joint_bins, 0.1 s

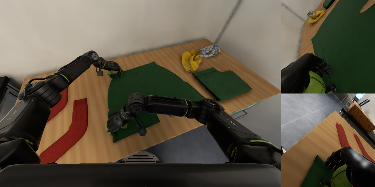R joints 50 14 -81 110 66 -65 -26, 260 110 838, 4 2 -100, -38 93 1, 33, tips 15 23 124, 21 71 126, 4 70 125, -12 71 122, -28 73 110. L joints 66 28 -69 51 95 -54 -59, 641 176 837, 13 4 -99, -40 92 -1, 31, tips 15 -24 124, 21 -70 125, 4 -70 126, -12 -70 122, -28 -72 109. Torso joints 430. Base. Head 0 54. Camera 97 1 1388, 58 0 -81, 0 -100 0

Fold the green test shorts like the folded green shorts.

128 129 128 129 128 128 128 107 128 126 127 128 130 128 128 130 128 128 129 128 128 130 128 128 127 128 126 128 127 127 105 128 129 128 128 126 128 128 127 128 128 127 128 128 126 128 128 128 128 128 128 128
